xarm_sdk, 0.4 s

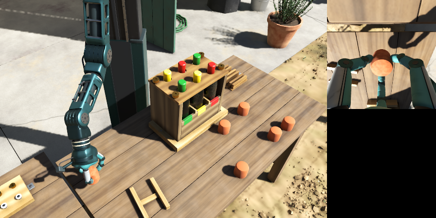R 502 -10 103, 0 0 -100, -96 -29 0, 48, tips 0 -31 152, 28 16 152, -29 17 152. Base. Camera 1038 324 1037, -69 -7 -72, -10 100 0
arm.set_servo_cartesian([502.2, -10.1, 103.1, -179.8, 0.2, -73.2])
arm.set_gripper_position(276)
arm.move_thumb(0.0, -31.4, 151.8)
arm.move_index(28.0, 16.1, 152.1)
arm.move_middle(-28.9, 16.7, 151.9)
base.move(0.0, 0.0, 0.0)

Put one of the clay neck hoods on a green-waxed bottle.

arm.set_servo_cartesian([496.8, 1.2, 118.9, -180.8, 0.4, -70.7])
arm.set_gripper_position(190)
arm.move_thumb(0.0, -22.1, 148.6)
arm.move_index(12.9, 7.7, 146.6)
arm.move_middle(-16.9, 9.7, 147.9)
base.move(-0.3, 0.0, 0.0)
